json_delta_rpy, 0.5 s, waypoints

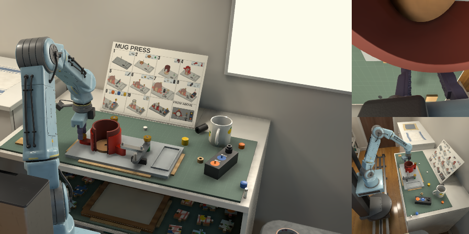R 512 108 923, 0 0 -100, -98 -19 0, 35. Base. Camera -823 -572 1762, 86 22 -46, 27 -96 5

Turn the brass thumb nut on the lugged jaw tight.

{"arm": {"position": {"x": -5.0, "y": 3.7, "z": -0.3}, "rotation": {"roll": 0.0, "pitch": -0.1, "yaw": 23.6}, "grip": 0.32}}
